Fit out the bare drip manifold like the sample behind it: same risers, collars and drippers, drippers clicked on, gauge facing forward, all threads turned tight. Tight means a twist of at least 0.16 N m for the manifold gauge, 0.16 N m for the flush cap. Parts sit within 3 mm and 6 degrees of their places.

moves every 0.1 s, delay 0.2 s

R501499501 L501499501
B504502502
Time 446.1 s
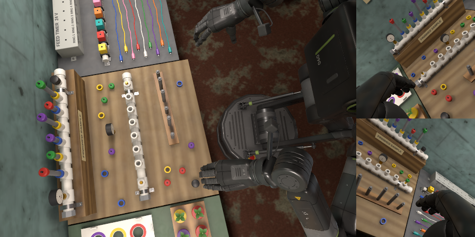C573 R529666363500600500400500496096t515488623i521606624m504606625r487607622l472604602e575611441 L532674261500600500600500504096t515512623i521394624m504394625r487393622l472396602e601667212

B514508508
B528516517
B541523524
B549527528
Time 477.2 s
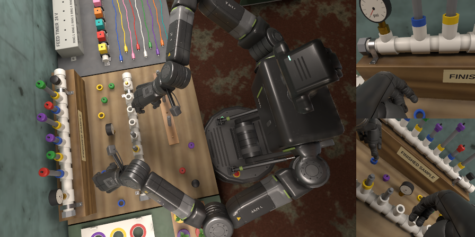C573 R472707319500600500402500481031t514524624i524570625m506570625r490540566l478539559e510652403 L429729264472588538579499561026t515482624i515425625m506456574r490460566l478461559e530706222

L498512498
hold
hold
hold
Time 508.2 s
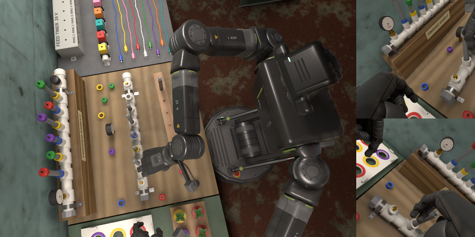C573 R483707264500600500404500472046t515516625i524577625m507577626r490540566l478540559e507649351 L476707218508597523595500468026t515481624i515424625m506456574r490459566l479460559e563696189

R549529486500493499500e494537479
R548530485500493499500e498536476
R545531486500494500500e501533476
R542537488500494500500e501540477
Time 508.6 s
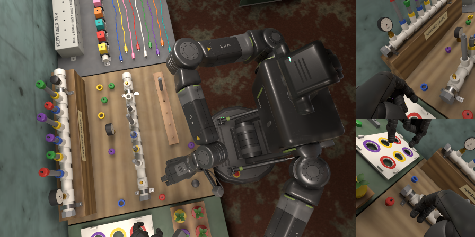C573 R501718258500600500407500463046t515516625i524577625m507577626r490540566l478540559e504662345 L476707217508597523594500467026t515481624i515424625m506456574r490459566l479460559e563696189

R531535491500496500500e502539481
R520532495500497500500e501539488
R509521499e500529495
R503511501
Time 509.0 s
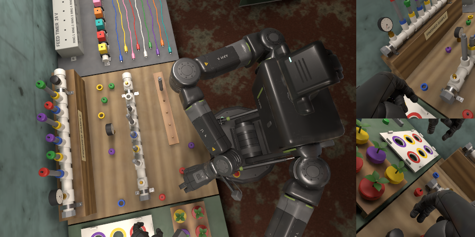C573 R516732253500600501410500457046t515516625i524577625m507577626r490540566l478540559e505675337 L476707217508597523594500467026t515481624i515424625m506456574r490459566l479460559e563696189

R501502501
hold
hold
R500507501t500504500i500499500m500498500
R500515500t500509499i500497500m500496499r500500499l501500499e500517500
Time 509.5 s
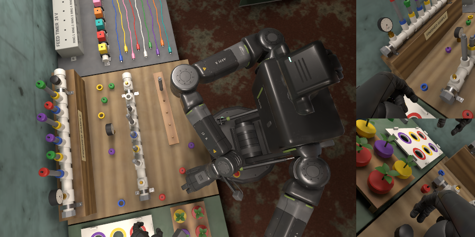C573 R517736253500600501410500456046t515516625i524577625m507577626r490540566l478540559e505683335 L476707218508597523594500467026t515481624i515424625m506456574r490459566l479460559e563696189

R500517500t500506500i500495500m500495500r499500500l500500501e501523499
R500512500t500505500i500495500m500495500r500500501e501520500
R500505501t500503500i500495500m500495500r500500501e501511500
Rt500504500i500495500m500495500e500505500
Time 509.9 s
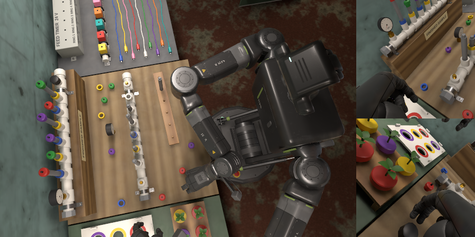C573 R517741252500600501410500456036t515523624i524575625m507574625r490540566l479540559e505688335 L476707217508597523594500467026t515481624i515424625m506456574r490459566l479460559e563696189

Rt500504500i500495500m500495500
Rt500504500i500495500m500495500
Rt500499500i500495500m500500499
R501499501t500505499i500498500m500498499r500500499l501500499
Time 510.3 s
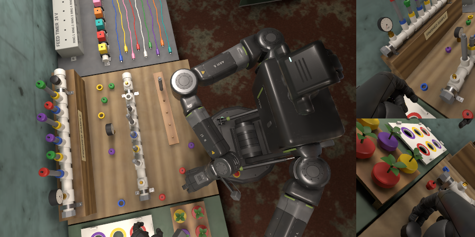C573 R517742252500600500410500456027t515526625i524568625m507568626r490540567l478540560e505690335 L476707218508597523594500467026t515481624i515424625m506456574r490459566l479460559e563696189

Rt501513497i499496499m500495498r500500497l501500498
R500493503t501515496m500494498l501500497
R499482506t501513497i499495498r500500497
R494473516499499500500i499494498m499493498r500500497l501500497
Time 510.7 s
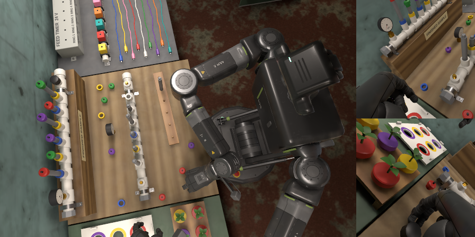C573 R517742252500600501410500456025t515527624i524567626m507567625r490540565l479540559e505690335 L476707218508597523594500467026t515481624i515424625m506456574r490459566l479460559e563696189

R487470531499498500500t501512497i499493498m499492498r500500497
R481474545500497500500t501513497r500500497l500500498e483486547
R477480553500497500500r500500497l500500498e483488556
R477486556500497500500t501515496i499492498m500492497l500500498e487491559
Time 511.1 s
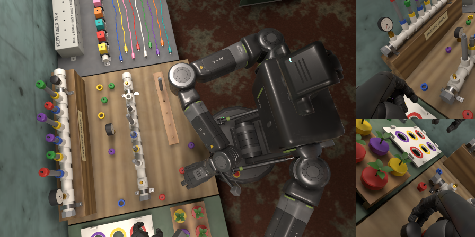C573 R515735258500600500411500455025t515527624i524567625m506567625r490540562l479540556e502687341 L476707217508597523594500467026t515481624i515424625m506456574r490459566l479460559e563696189

R476490557500497500500t501516496r500501497l500501498e491496563
R476490556501496500500t501517495m500491497l500501498
R476491556501496500500t501518495i499492498
R475491555500496499500r500501499l500501499
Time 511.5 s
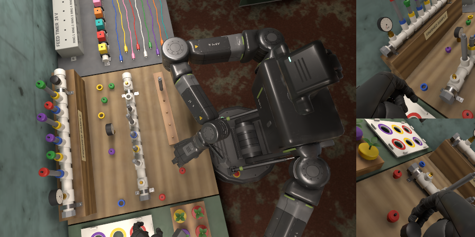C573 R506729278500600499412499452024t515527624i524566625m506567625r490540559l479540553e497683364 L476707218508597523594500467026t515481624i515424625m506456574r490459566l479460559e563696189

R473491554500496499500l500501499
R471491553500496500500e516497563
R469491551501496500500r499501499
R466490549501496500500
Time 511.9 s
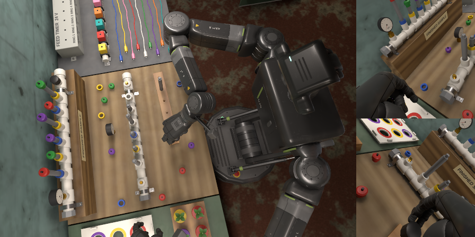C573 R496725299500600500415500447024t515527624i524566625m506567625r490541557l478541551e499684390 L476707218508597523594500467026t515481624i515424625m506456574r490459566l479460559e563696189

R463490548500496500500
R461491546500496500500
R459491546500497500500
R457491544500497500500e519499527
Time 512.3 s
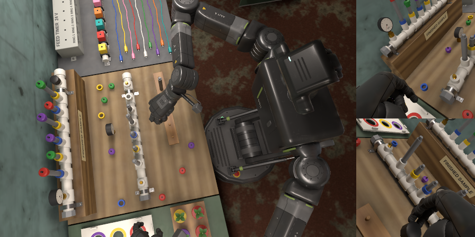C573 R483722318500600500418500442024t515527624i524566625m506567625r490542556l478542551e507683411 L476707218508597523594500467026t515481624i515424625m506456574r490459566l479460559e563696189

R457490543500497501500e516498521
R457491542500496501500e513498516
R457492542500496501500
R457496542500497500500
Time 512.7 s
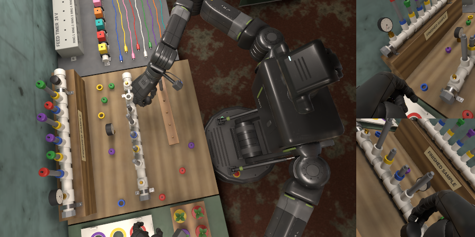C573 R467719334500600500421500439024t515527624i524566625m506567625r490542556l478542551e515683422 L476707218508597523594500467026t515481624i515424625m506456574r490459566l479460559e563696189

R459502540500498500500
R467509533500498500500
R479517522
R491517510
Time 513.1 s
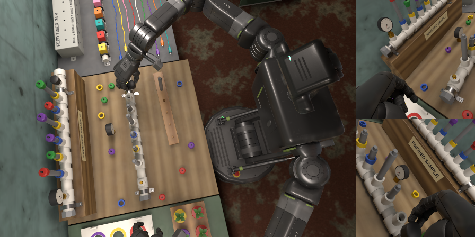C573 R449718352501600500423500436024t515527624i524566625m506567625r490542556l478542551e518685426 L476707218508597523594500467026t515481624i515424625m506456574r490459566l479460559e563696189

R498510503
hold
R501499500
hold
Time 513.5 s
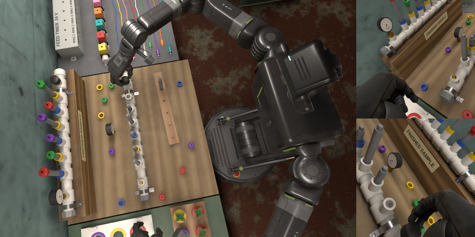C573 R445724356501600500424500435024t515527624i524566625m506567625r490542556l478542551e518687426 L476707218508597523594500467026t515481624i515424625m506456574r490459566l479460559e563696189

hold
R501500500
R501501499
R501503499
R501504499
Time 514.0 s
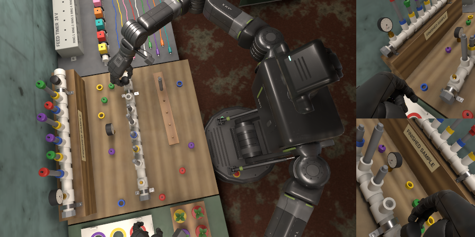C573 R444724356500600500424500435024t515527624i524566625m506567625r490542556l478542551e518687426 L476707218508597523594500467026t515481624i515424625m506456574r490459566l479460559e563696189

R501505500
R501506500
R501506501
R501499500
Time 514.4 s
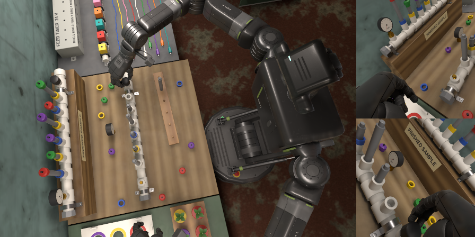C573 R445726356500600500424500435024t515527624i524566625m506567625r490542556l478542551e518687426 L476707218508597523594500467026t515481624i515424625m506456574r490459566l479460559e563696189

hold
hold
R501495500
hold
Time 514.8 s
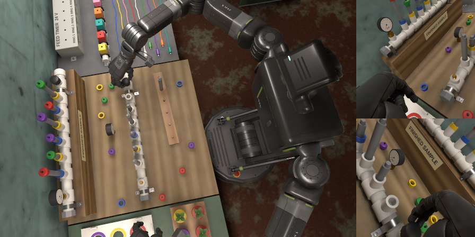C573 R445727356501600500424501435024t515527624i524566625m506566625r490542556l478542551e518688426 L476707218508597523594500467026t515481624i515424625m506456574r490459566l479460559e563696189

hold
R501495500
R501492500
R501492500
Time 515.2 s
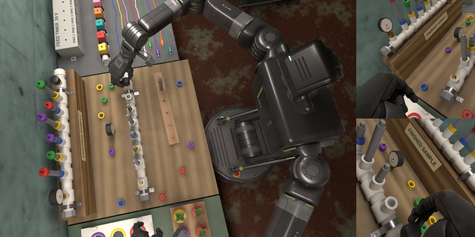C573 R445726356500600500424500435024t515527624i524566625m506567625r490542556l478542551e518688426 L476707218508597523594500467026t515481624i515424625m506456574r490459566l479460559e563696189

R501496501
R501498501500499500500
hold
R501499500
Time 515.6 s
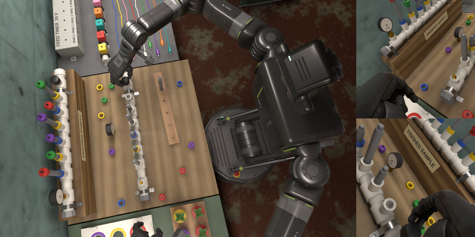C573 R445724356500600500424500435024t515527624i524566625m506567625r490542556l478542551e518687426 L476707218508597523594500467026t515481624i515424625m506456574r490459566l479460559e563696189

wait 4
R501499500
hold
hold
R501500500
hold
R501502500
R501504500
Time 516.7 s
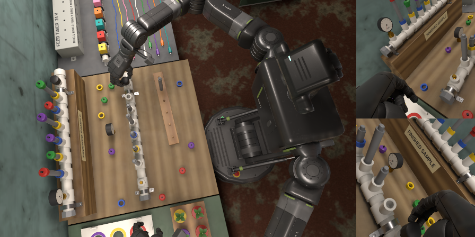C573 R445724356500600500425500434024t515527624i524566625m506567625r490542556l478542551e518687426 L476707218508597523594500467026t515481624i515424625m506456574r490459566l479460559e563696189

R501505500
R501505500
R501505500
R501507500
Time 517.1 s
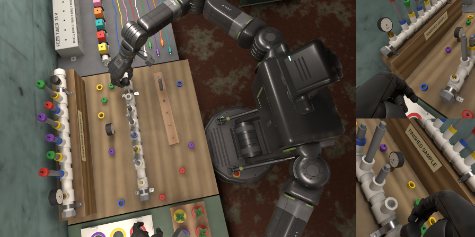C573 R445726355500600500425500434024t515527624i524566625m506567625r490542556l478542551e518688426 L476707218508597523594500467026t515481624i515424625m506456574r490459566l479460559e563696189

R501498501
hold
hold
hold
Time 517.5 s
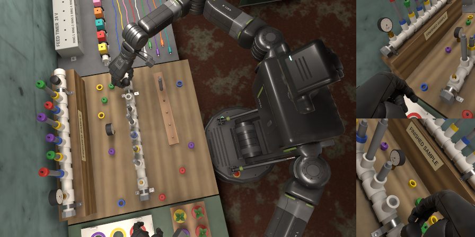C573 R445727356501600500425501434024t515527624i524566625m506567625r490542556l478542551e518688426 L476707218508597523594500467026t515481624i515424625m506456574r490459566l479460559e563696189

R501495499t502518495i498492498m500490496r500501499
hold
R500498500
R500494501
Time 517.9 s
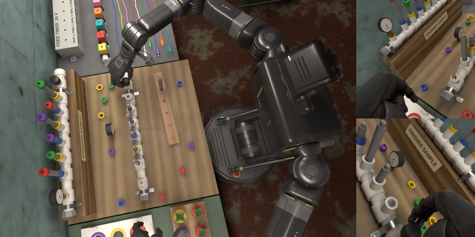C573 R445725355500600500425500434024t515527624i524566625m506566625r490542556l478542551e518688426 L476707218508597523594500467026t515481624i515424625m506456574r490459566l479460559e563696189

R501491501
hold
R502496500
hold
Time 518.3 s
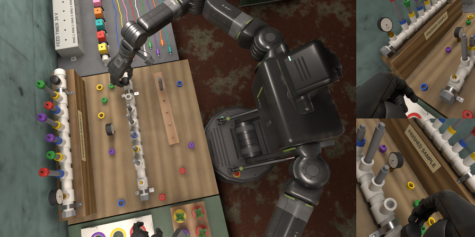C573 R444724355500600500425500434024t515527624i523566625m506566625r490543556l478542551e518687426 L476707218508597523594500467026t515481624i515424625m506456574r490459566l479460559e563696189

hold
hold
R501500500
R500501500
R500502500
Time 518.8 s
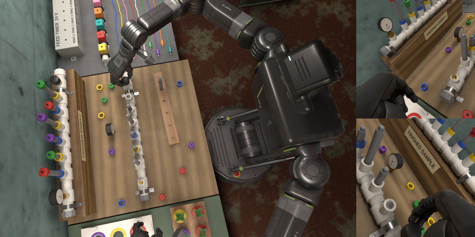C573 R445723355500600500425500434024t515527624i523566625m506566625r490543556l478542551e518687426 L476707218508597523594500467026t515481624i515424625m506456574r490459566l479460559e563696189

R501503500
R501505500
R501506501
R501506501
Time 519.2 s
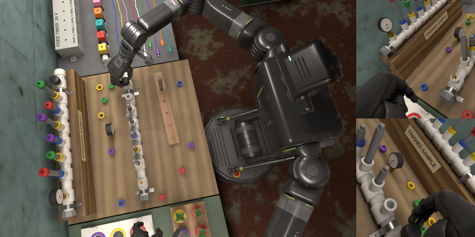C573 R445725355500600500425500434024t515527624i523566625m506566625r490543556l478542551e517688426 L476707218508597523594500467026t515481624i515424625m506456574r490459566l479460559e563696189

R501505501
R501499500
hold
hold
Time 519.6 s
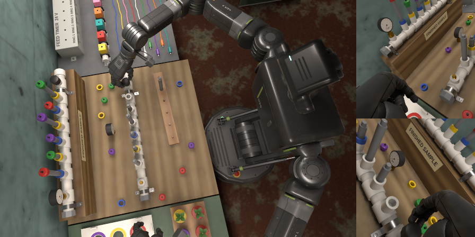C573 R445727356500600500425500434024t515527625i523566625m506566625r490543556l478542551e518689426 L476707218508597523594500467026t515481624i515424625m506456574r490459566l479460559e563696189

hold
hold
hold
R501494500
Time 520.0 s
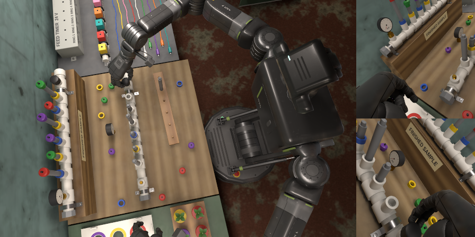C573 R444726355500600500425500434024t515526625i523566625m506566625r490543556l478542551e518689426 L476707218508597523594500467026t515481624i515424625m506456574r490459566l479460559e563696189

R501491501
R501491501
hold
hold
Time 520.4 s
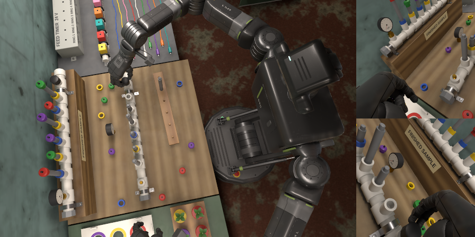C573 R445724355500600500425500434024t515526625i523566625m506566625r490543556l478542551e517688426 L476707218508597523594500467026t515481624i515424625m506456574r490459566l479460559e563696189

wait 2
R501500500
R501501500
R501503500
R501504500
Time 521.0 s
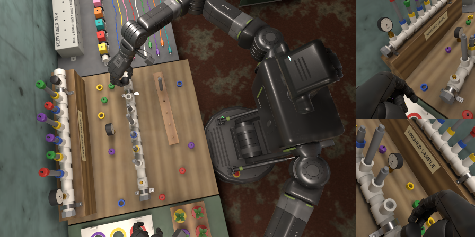C573 R445724355500600500425500434024t515526625i523566625m506566625r490543556l478542551e517688426 L476707218508597523594500467026t515481624i515424625m506456574r490459566l479460559e563696189

R501505500
R501505500
R501506501
R501506501
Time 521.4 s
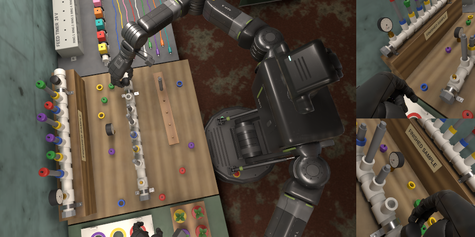C573 R445726355500600500425500434024t515526625i523566625m506566625r490543556l478542551e518689426 L476707218508597523594500467026t515481624i515424625m506456574r490459566l479460559e563696189

R501498500
hold
R501494499
hold
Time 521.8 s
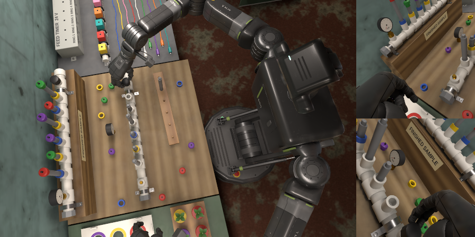C573 R445727356501600500425500434024t515526625i523566625m506566625r490543556l478542551e518689426 L476707218508597523594500467026t515481624i515424625m506456574r490459566l479460559e563696189

hold
hold
R500495501
R500491501
